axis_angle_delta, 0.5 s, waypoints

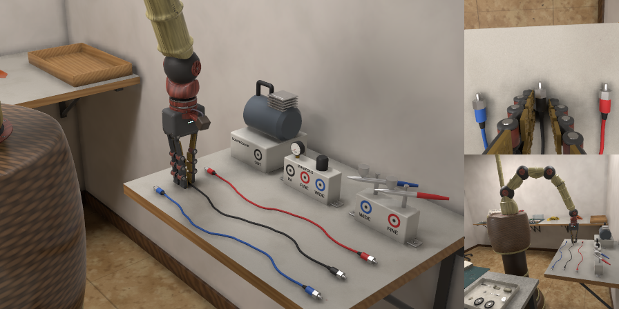R 619 -85 20, 0 0 -100, 88 -47 0, 18. Base. Camera -552 -686 686, 84 34 -42, 38 -92 0

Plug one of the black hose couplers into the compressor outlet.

position: 0.0 0.0 0.8; rotation: 0.31 0.94 0.11 0.1; gripper: 0.0
base: 0.0 0.0 0.0
